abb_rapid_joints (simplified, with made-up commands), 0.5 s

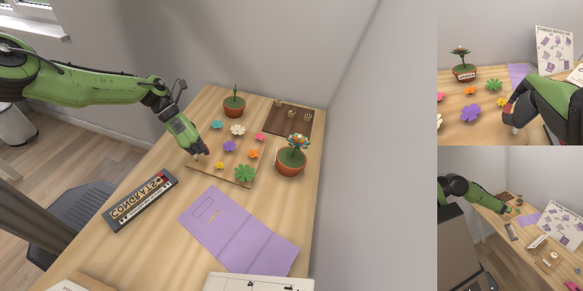R joints -12 45 66 -67 144, 271 -656 83, 30 -31 -90, -65 -76 4, 12, tips 15 28 124, 15 65 125, 7 45 65, -10 42 58. Torso joints 897. Base. Camera -99 -880 565, 61 29 -74, 42 -91 -1
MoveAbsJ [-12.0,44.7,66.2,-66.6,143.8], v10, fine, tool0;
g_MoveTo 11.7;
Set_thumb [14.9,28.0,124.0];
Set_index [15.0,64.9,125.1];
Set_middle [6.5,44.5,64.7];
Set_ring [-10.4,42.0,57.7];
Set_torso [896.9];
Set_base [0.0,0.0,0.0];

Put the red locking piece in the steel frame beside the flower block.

MoveAbsJ [-25.8,48.7,73.8,-58.2,147.1], v150, fine, tool0;
g_MoveTo 0.0;
Set_thumb [15.9,34.6,122.9];
Set_index [16.1,58.9,123.7];
Set_middle [6.5,44.6,64.8];
Set_ring [-10.4,41.2,58.2];
Set_base [-0.1,0.0,0.0];
